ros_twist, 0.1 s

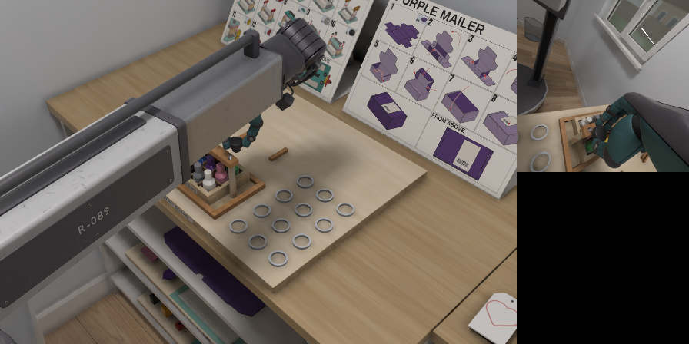R 546 375 160, -1 2 -100, -84 54 1, 19, tips 14 31 121, 24 64 123, 6 65 123, -8 29 64, -17 31 57. Base. Camera 232 -449 868, 30 68 -67, 91 -42 -3

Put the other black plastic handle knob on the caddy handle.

twist: {linear: {x: -0.043, y: -0.001, z: -0.003}, angular: {x: -0.08, y: 0.01, z: 0.42}}
gripper: {position: 0.004}
thumb: {thumb_x: 0.000, thumb_y: 0.000, thumb_z: 0.000}
index: {index_x: 0.000, index_y: 0.000, index_z: 0.000}
middle: {middle_x: 0.000, middle_y: 0.000, middle_z: 0.000}
ring: {ring_x: 0.000, ring_y: 0.000, ring_z: 0.000}
little: {little_x: 0.000, little_y: 0.000, little_z: 0.000}
cmd_vel: {linear: {x: 0.000, y: 0.000}, angular: {z: 0.00}}
